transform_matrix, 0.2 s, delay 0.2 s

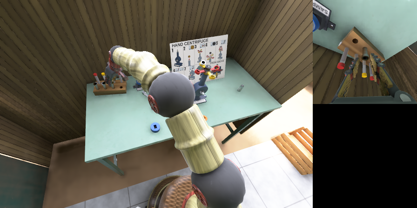R 589 631 110, 19 46 -87, -92 38 1, 37. Base. Camera 49 214 713, 57 13 -81, 22 -98 0
matrix: -0.335 -0.923 0.187 0.589 -0.798 0.384 0.465 0.631 -0.501 0.006 -0.865 0.110; gripper: 0.037
base: 0.000 0.000 0.000

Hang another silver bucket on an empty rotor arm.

matrix: -0.332 -0.924 0.192 0.589 -0.798 0.383 0.464 0.632 -0.502 0.001 -0.865 0.104; gripper: 0.021
